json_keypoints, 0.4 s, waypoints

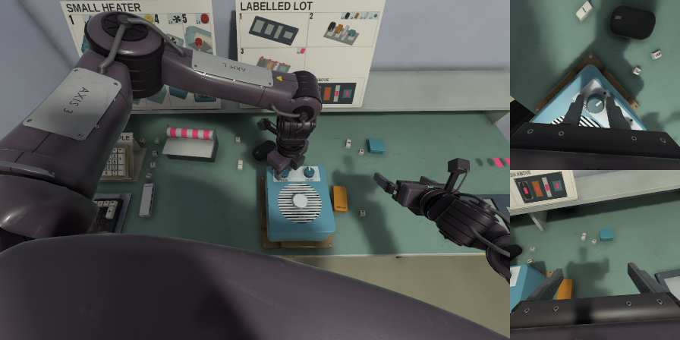R 480 -294 179, 76 12 -65, 15 -99 0, 110. L 460 12 124, 0 0 -100, 83 -55 0, 38. Base. Camera 120 14 701, 49 12 -86, 24 -97 0
{"right": {"points": [389.1, -308.0, 256.6, 470.0, -229.9, 179.4, 489.5, -358.4, 179.0]}, "left": {"points": [460.4, 11.4, 244.5, 484.5, -4.0, 124.4, 436.2, 27.8, 124.6]}, "base": [0.0, 0.0, 0.000]}

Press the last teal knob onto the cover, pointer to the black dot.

{"right": {"points": [389.0, -308.3, 256.5, 469.9, -230.1, 179.3, 489.4, -358.6, 179.0]}, "left": {"points": [460.4, 10.6, 264.1, 484.5, -4.9, 144.1, 436.3, 27.0, 144.2]}, "base": [0.0, -0.1, 0.000]}
